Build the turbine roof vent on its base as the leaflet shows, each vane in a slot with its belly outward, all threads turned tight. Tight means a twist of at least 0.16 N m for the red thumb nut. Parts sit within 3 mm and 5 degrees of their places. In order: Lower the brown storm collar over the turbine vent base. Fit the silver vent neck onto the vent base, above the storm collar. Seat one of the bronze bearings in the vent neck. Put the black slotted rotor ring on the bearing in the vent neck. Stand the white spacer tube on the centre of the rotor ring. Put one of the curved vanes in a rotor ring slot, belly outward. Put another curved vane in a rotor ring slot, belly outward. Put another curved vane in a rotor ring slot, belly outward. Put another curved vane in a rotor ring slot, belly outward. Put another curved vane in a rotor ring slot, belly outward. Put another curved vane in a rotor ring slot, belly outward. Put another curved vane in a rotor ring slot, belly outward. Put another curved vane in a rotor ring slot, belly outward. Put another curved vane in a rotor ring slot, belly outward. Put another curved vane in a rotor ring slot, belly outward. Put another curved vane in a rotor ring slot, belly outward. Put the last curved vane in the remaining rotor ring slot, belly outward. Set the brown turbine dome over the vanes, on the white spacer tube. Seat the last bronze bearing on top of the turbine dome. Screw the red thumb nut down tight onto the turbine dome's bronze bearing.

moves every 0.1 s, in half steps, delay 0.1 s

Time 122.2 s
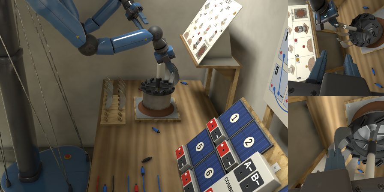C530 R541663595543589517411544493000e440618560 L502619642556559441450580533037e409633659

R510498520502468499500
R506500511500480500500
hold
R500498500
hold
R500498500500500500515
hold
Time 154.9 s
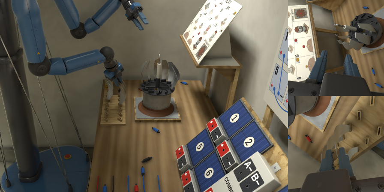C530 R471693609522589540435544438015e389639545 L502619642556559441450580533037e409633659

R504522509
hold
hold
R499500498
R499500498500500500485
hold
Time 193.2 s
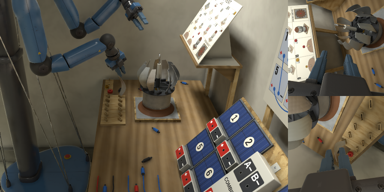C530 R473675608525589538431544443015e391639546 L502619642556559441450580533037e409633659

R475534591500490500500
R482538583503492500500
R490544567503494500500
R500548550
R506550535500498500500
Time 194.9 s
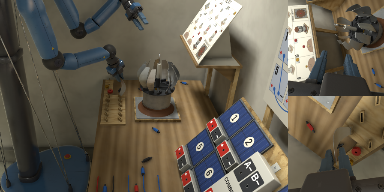C530 R470697635522589540436544438002e400637556 L502619642556559441450580533037e409633659

hold
R500496500
R500478500
R502454496500502500500
R512430486500506500500
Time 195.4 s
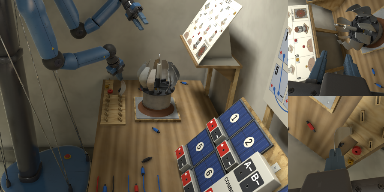C530 R470694635522589540435545438000e399637556 L502619642556559441450580533037e409633659

R522414476500510500500
R528406464500516500500
R530408450500522500500
R527418435500530500500
R522430422500538500500
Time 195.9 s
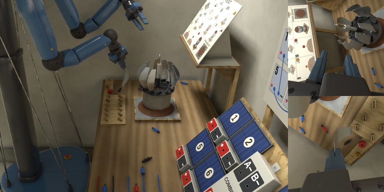C530 R477670625528588537427545449000e400637554 L502619642556559441450580533037e409633659

R515446406500546500500
R511460394500554500500
R516470391498560501500
R527476393497566500500
R548482400499572498500
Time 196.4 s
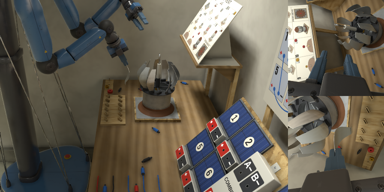C530 R481658598542589520411545489000e395638548 L502619642556559441450580533037e409633659

R571486410499574498500
R588490430500572500500
R599494449500570500500
R601496468497562500500
R598498485497552500500
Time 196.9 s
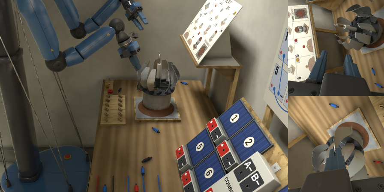C530 R503655578545589489424545547000e413634555 L502619642556559441450580533037e409633659

R586500506499538498500
R574502522500524497500
R561504535500512497500
R546504538
R529504529500500500500
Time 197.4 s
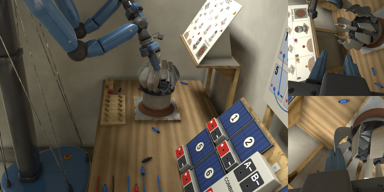C530 R524656583541588477438545564000e430624564 L502619642556559441450580533037e409633659

R515502516
hold
hold
hold
hold
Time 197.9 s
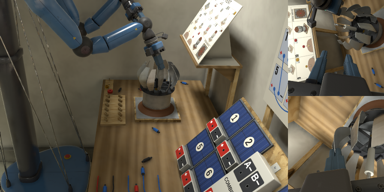C530 R526656586541588478438545564000e432623565 L502619642556559441450580533037e409633659

R500508500
R500516500
R500520500
R500518500
R498510501
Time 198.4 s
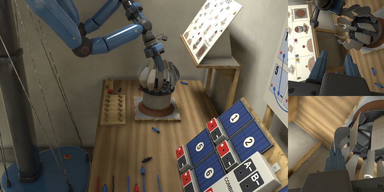C530 R526660586541588478438545564000e432623565 L502619642556559441450580533037e409633659

hold
hold
R500506497503502500500
R501512494
R500510497501502502500
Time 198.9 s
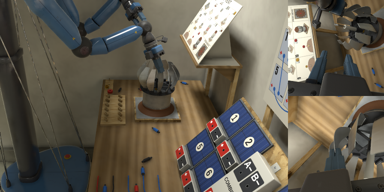C530 R526661585541589478439544565000e431624564 L502619642556559441450580533037e409633659

hold
hold
hold
R499500498500500500511
hold
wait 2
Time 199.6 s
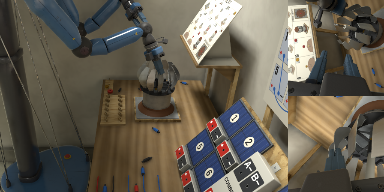C530 R526662585540589478439544566000e431623564 L502619642556559441450580533037e409633659

hold
hold
R495486504
R484466509
R476456505498498501500
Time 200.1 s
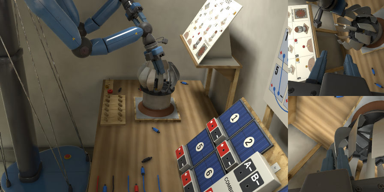C530 R526660586540589478439544566011e431624565 L502619642556559441450580533037e409633659

R472456489497494502500
R470472460492488503500
R472500426486480505500
R475518406483474508500
R475522399484472509500
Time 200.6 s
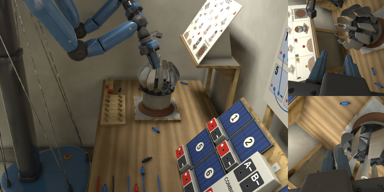C530 R518654575540588476430546554011e424629558 L502619643556559441450580533037e409633659

R475522399483474508500
R475524399483474508500
R475524399483474508500
R475522399483476508500
R473522400483476508500
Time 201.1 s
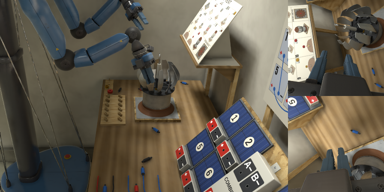C530 R511661547540588473416547527011e412635547 L502619642556559441450580533037e409633659

R473522400486476508500
R475522399486476508500
R475522399485478506500
R473522400483478508500
R475522402484478509500
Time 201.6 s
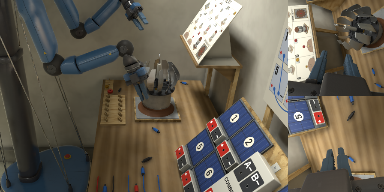C530 R504667519540587470409542501011e403637541 L502619642556559441450580533037e409633659

R475524399486478508500
R475522399486480508500
R473522400486480508500
R473522400486480508500
R475522399485480506500
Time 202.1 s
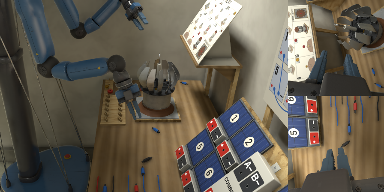C530 R496674488540586467409532475011e400638537 L502619642556559441450580533037e409633659

R476522401485482506500
R475522402486482508500
R475522399487480510500
R475522399486480511500
R475520399484480509500
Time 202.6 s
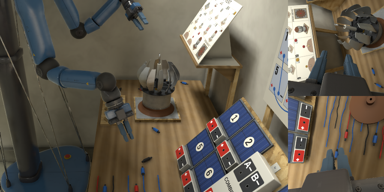C530 R490680463540584464413522456011e402636530 L502619642556559441450580533037e409633659

R473520400486480508500
R473522400486480508500
R476522401486480511500
R476520401486482511500
R478518409486484508500
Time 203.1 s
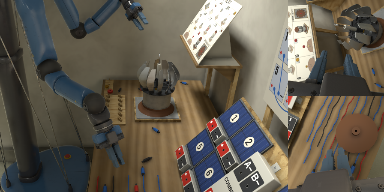C530 R483686435540583461422508438011e407632517 L502619642556559441450580533037e409633659

R482516429490486507500
R488508457494490505500
R494502482
hold
hold
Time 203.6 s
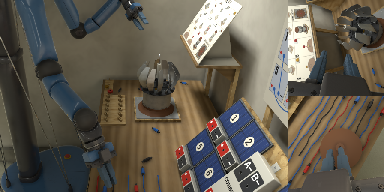C530 R479689421540582459428500431011e409629510 L502619642556559441450580533037e409633659

R501498502
hold
hold
R500508500e500510500 L499508498e500510500
R500524500e500526500 L498524501e500526500
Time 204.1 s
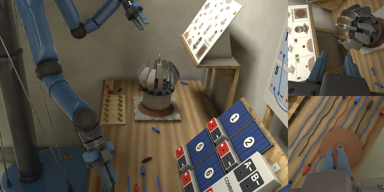C530 R479689422540582459428500431011e409630510 L502620642556559441450580533037e408634659

R500540503e500538500 L498540501e500538500
R501550502e500540500 L500550500e496542498
R500550500e502540499 L502550499e496542498
R499540498e500540500 L500542500502500499500e500540500
R499538498e500540500 L500538500e500540500
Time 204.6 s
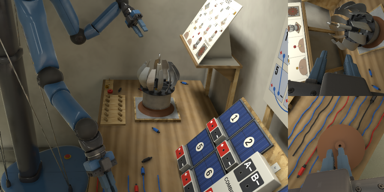C530 R479702422540582459428500431011e409641510 L502632642556559441450580533037e407645659

R500538500e500540500 L500536500e503540500
R500528500e500542503 L500528500e508538501
Re500526503 Le507522502
hold
L498500501
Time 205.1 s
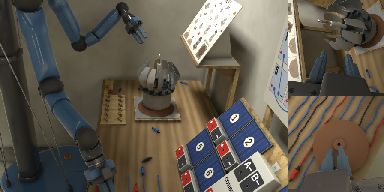C530 R479708422540582459428500431011e409649510 L502638642556559442450580533037e409652659

hold
hold
R500500500500500500540
R500500500500500500540
R500500500500500500540
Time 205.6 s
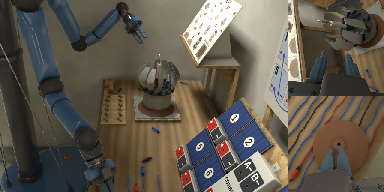C530 R479708422540582459428500431011e409649510 L502639642556559442450580533037e408652659

R500500500500500500540
R500500500500500500540
R500500500500500500528
hold
hold
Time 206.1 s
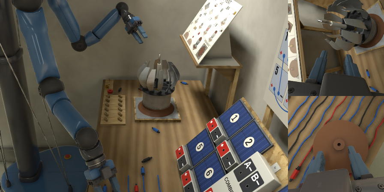C530 R479708422540582459428500431051e409649510 L502639642556559442450580533037e408652659

R500502500
R503516490
R506532478
R513542470
R517546472
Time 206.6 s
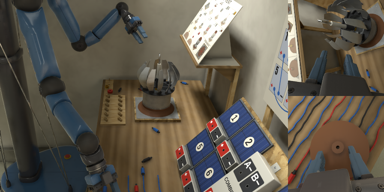C530 R481715418540582459428500431052e413645504 L502639642556559442450580533037e408652659

R518542477
R515532484
R508516491
hold
hold
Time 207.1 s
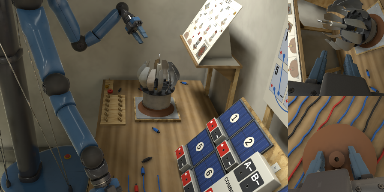C530 R484722414540582459428500431052e419638496 L502639642556559442450580533037e408652659

hold
R500500500500500500460
R500500500500500500460
R500498500500500500460
hold
R500500500500500500464
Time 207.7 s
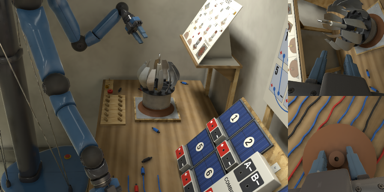C530 R484722414540582459428500431031e419638496 L502639642556559442450580533037e408652659

hold
hold
hold
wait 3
R500496500 L500494500
R500484500e500484500 L500482500e501484502
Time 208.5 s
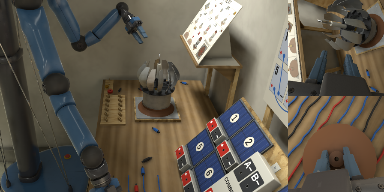C530 R484722414540582459428500431031e419638496 L502638642556559442450580533037e409652659

R500466500e500466500 L500468500e500466500
R500450500e498460504 L498454501e503456500
R498444501e494466509 L497448502e507456502
R498450501e496466505 L498452501e504458502
R498460501e498460501 L500460500e500460500
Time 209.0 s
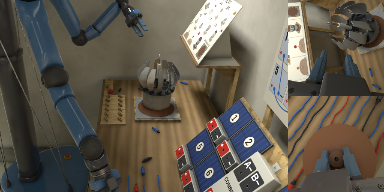C530 R484709414540582459428500431031e418628497 L502625642556559442450580533037e410642659

R500462500e502458499 L500462500e500460500
R500464500e502456496 L500466500e497460500
R500476500e505456494 L500476500e493466498
R498490501
hold
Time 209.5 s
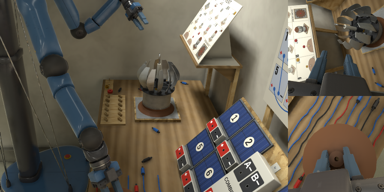C530 R484703414540582459428500431031e419618496 L502619642556559442450580533037e408633659

hold
hold
hold
R505488524500496500500
R511474552500494500500
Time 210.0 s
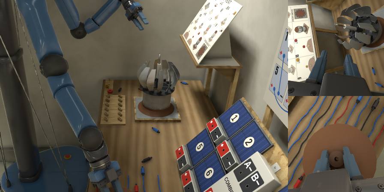C530 R485702416540582459429500430031e418621498 L502619642556559442450580533037e409633659

R516464578500492500500
R518458591499490498500
R518456599499488498500
R521456599500488500500
R523458598500488500500
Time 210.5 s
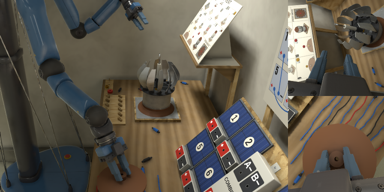C530 R490691440544582463435500424031e409633519 L502619642556559442450580533037e409633659

R521460596500488500500
R520458597500488500500
R521456599502488499500
R521456599502486499500
R521458599500486500500
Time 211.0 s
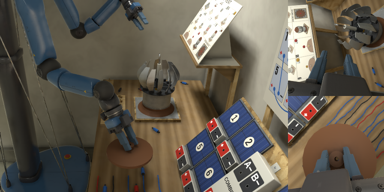C530 R495679467548582468444500417031e402637531 L502619642556559442450580533037e409633659

R521458599500488500500
R523458598502488499500
R523458598502488499500
R521458599500488500500
R521456599500488500500
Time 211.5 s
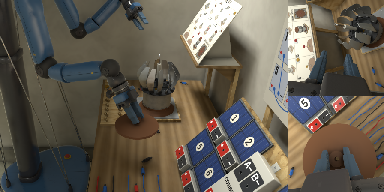C530 R501668494551582473454500411031e398638538 L502619642556559442450580533037e409633659

R521456599500486500500
R521458599500486500500
R524456599502488499500
R524456599503488500500
R521458599501488502500
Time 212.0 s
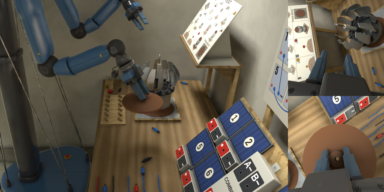C530 R506656521554582479464500407031e401637541 L502619642556559442450580533037e409633659

R521458599500488500500
R521456599500486500500
R521456599502486499500
R520456597502488499500
R520456597500488500500
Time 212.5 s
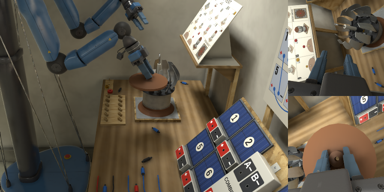C530 R512644548556582486475500403031e410635546 L502619642556559442450580533037e409633659

R520456597500488500500
R518456599500488500500
R518458599500488500500
R521466596500490500500
R522474593503494500500
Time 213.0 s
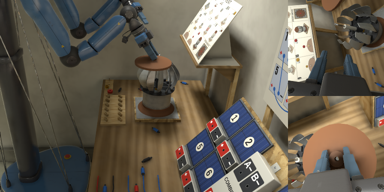C530 R518633576557582491485499401031e423630557 L502619642556559442450580533037e409633659

R521484589502496499500
R522492586
R523496585
R522500581
R516512562
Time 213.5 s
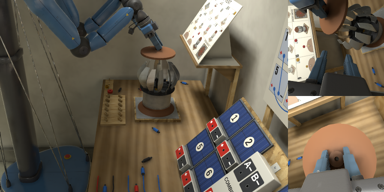C530 R524631600557582492487500401031e431622569 L502619642556559442450580533037e409633659

R511522542
R505518521
R501510504
R497506500
hold
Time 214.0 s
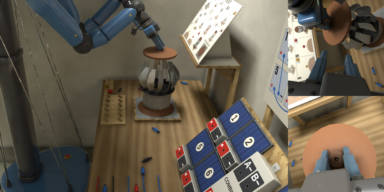C530 R526636605557582493487500401031e431621571 L502619642556559442450580533037e409633659

hold
hold
hold
R500502500
R500508500
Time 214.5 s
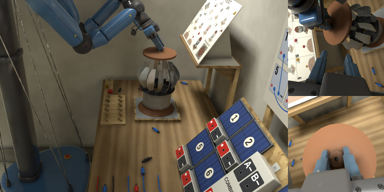C530 R526636605557582493487500401031e431621571 L502619642556559442450580533037e409633659

R500514500
hold
hold
R498498501
hold
hold
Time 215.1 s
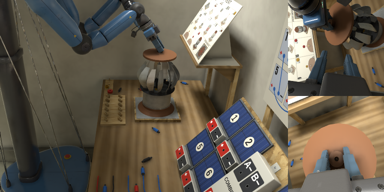C530 R526638606557582493487500401031e430622571 L502619642556559442450580533037e409633659

R502506499501500504500
R503512498502500506500
R503514498501500504500
R502514499
R500508500
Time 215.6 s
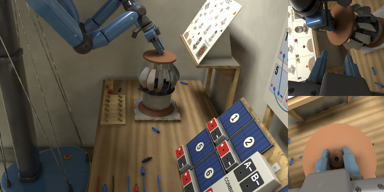C530 R526641605554584493487500401031e431621571 L502619642556559442450580533037e409633659

hold
hold
hold
R500508500499500496500
R497520500500500493500
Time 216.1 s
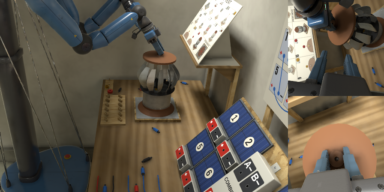C530 R526643605555583493487500401031e430622570 L502619642556559442450580533037e409633659

R497534500
R498542501500496497500
R498528501499488498500
R498510501500478500500
R498502501500474500500
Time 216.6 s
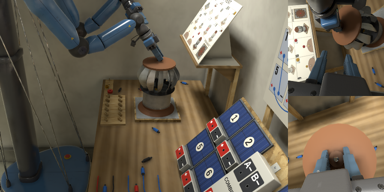C530 R526650606557582498496500400031e427625567 L502619642556559442450580533037e409633659

R498500501500474500500
R500500503500474500500
R500502503500474500500
R498504501500476500500
R498504501500480500500
